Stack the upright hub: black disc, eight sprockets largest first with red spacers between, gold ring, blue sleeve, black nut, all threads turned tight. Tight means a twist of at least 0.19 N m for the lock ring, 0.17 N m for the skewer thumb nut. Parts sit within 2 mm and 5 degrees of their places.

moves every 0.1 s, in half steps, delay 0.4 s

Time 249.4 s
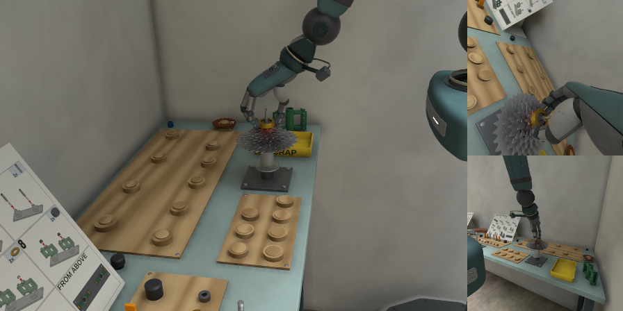C526 R513597493500598520400500497032t515523624i524569625m506570625e586469477

R504500513466554513500t511516497i498493498m499492498
R506500513473542513500t514514497i498495498m499493498
R504502507487522506500t515512499i498495499m499495499
R504502505496508501500t513511499i498495499
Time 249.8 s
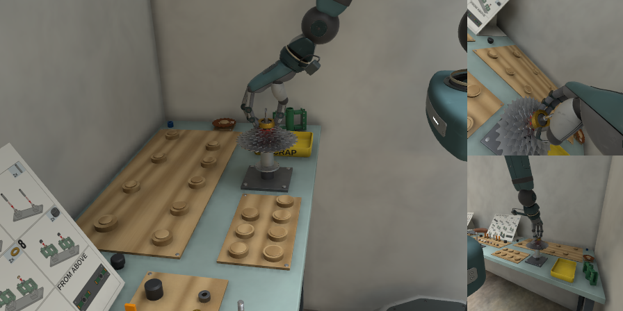C526 R513597493499600500403499526031t508523624i525567625m507571625e586469478

Rt507514497i498494498m499493498
Ri498493498m499492498
hold
Rt505515497
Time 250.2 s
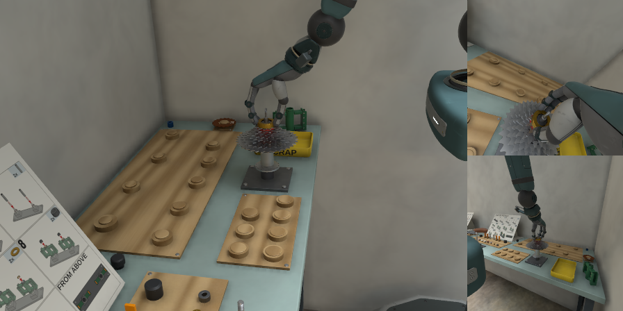C526 R513596494489598483414500552032t514522624i525567625m507571625e586469479

Rt503508499i499496499m500496499
Rt500500501i501500500m500499500
Rt500498500i500502500m500502500
Rt500496500i500504500m500504500
Rt500494499i499509500m500507500
R501500502t500495500i499509500
Rt500498500i499506500m500502500
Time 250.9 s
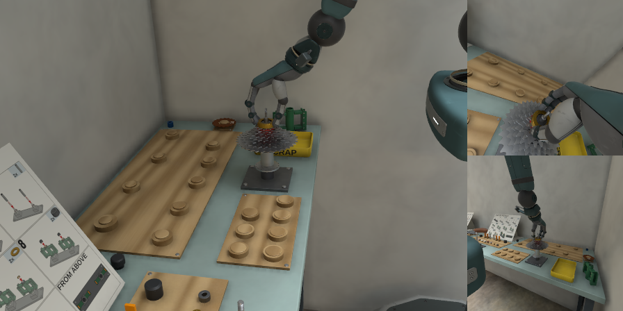C526 R513596494489598483415500552033t515521625i524568625m507571625e586469479

Ri500501500
hold
hold
hold
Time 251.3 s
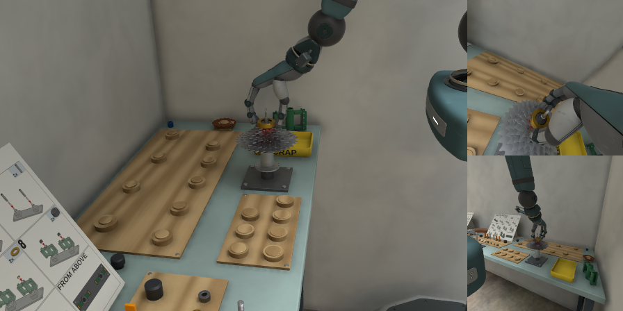C526 R513597494489598482415500553046t515516624i524576625m507578625e586469479

R500498500
R500490500
R500478500
R500476500
R500486500
hold
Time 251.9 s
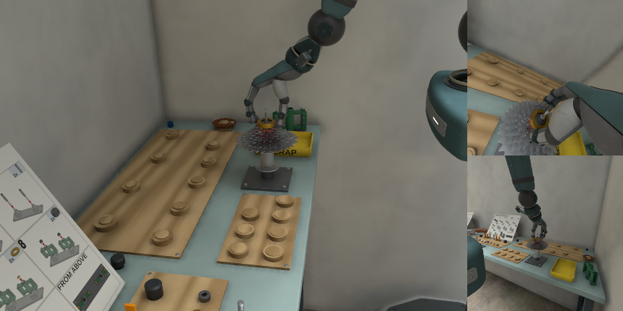C526 R513596494489598483415500553046t515516625i524577625m507577625e586469479

hold
hold
R500476500
R497456505
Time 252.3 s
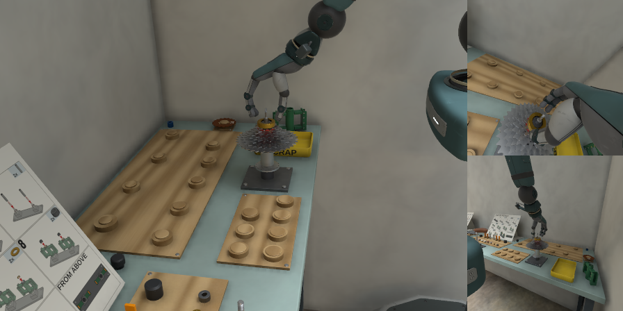C526 R513592494489598483415500553046t515516625i524577625m507577625e590467478

R482454529501506502500
R461468558499512503500
R447486579499516503500
R442498589501516504500
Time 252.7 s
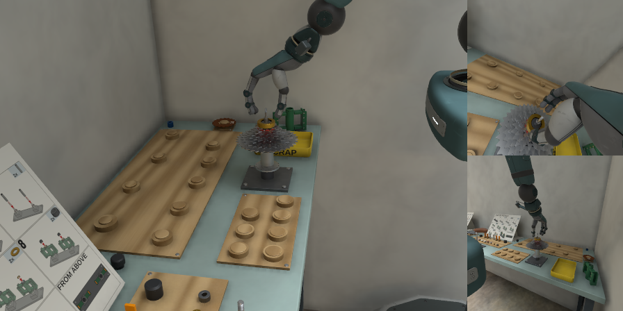C526 R513589495489598483415500553046t515516625i524577625m507577625e592467478

R442504591502516506500
R443510593502516506500
R445516592502514506500
R444520591502514506500
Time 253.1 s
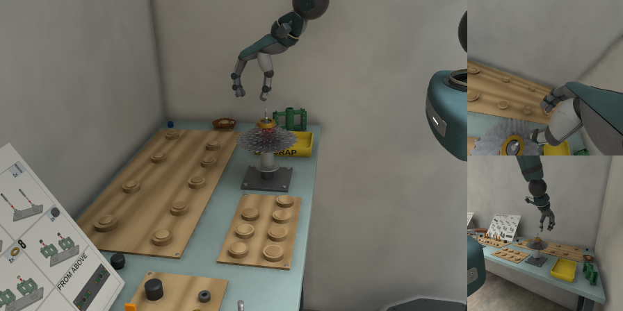C526 R504584507486598483420499560046t515516625i524577625m507577625e592467479

R446524590502512506500
R446530590501512504500
R446534588501512504500
R447538586502510506500
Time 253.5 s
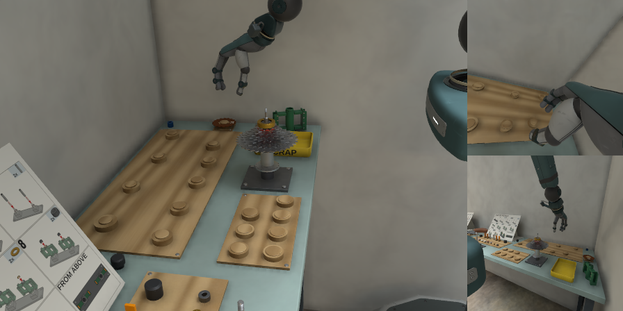C526 R490587528481597486428496569046t515516625i524577625m507577625e578475490

R448544583502510506500
R448548583502510506500
R450552581502508506500
R451556578502508506500
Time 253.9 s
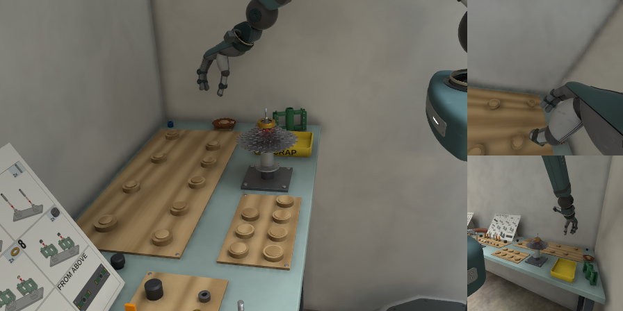C526 R480592544478597487433494574046t515516625i524577625m507577625e570482498

R452562576502508506500
R454564575502506506500
R457564570504506505500
R461560564
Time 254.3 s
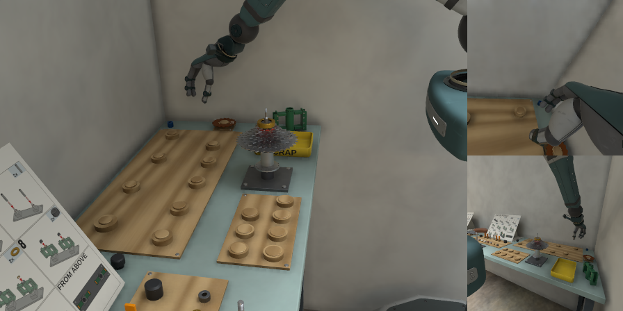C526 R468603561474596489438492578046t515516625i524577625m507577625e560497508

R470548551501504504500
R478534536501504504500
R489516518
R496506508
